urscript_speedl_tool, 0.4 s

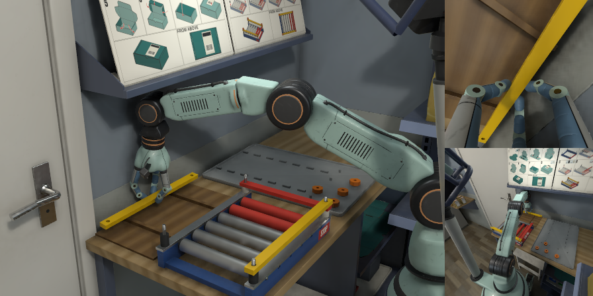R -196 632 1256, -9 99 7, -80 -12 59, 26, tips 0 -23 146, 16 11 145, -17 11 145. Base. Camera 1527, 0 37 93, 100 1 0

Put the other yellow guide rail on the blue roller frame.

speedl(in_tool([0.005, -0.071, -0.031, -0.49, 0.01, -0.01]), a=5)
rq_move(235)
set_thumb([0.000, 0.000, 0.000])
set_index([0.003, -0.001, 0.001])
set_middle([0.000, 0.000, 0.000])
set_base([0.000, 0.000, 0.000])
